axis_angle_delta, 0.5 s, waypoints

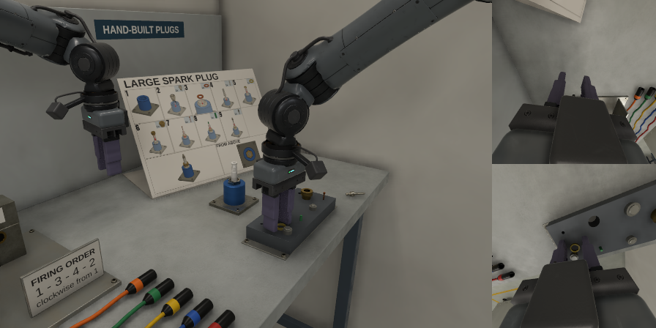R 275 -278 44, 0 0 -100, 56 -83 0, 31. L 441 40 112, 0 0 -100, -85 -52 0, 33. Base. Camera -300 -93 387, 91 -19 -36, -20 -98 1

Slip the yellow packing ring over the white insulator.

right position: 0.0 0.0 -0.1; gripper: 1.5
left position: 0.0 0.0 0.0
base: 0.0 0.0 0.0
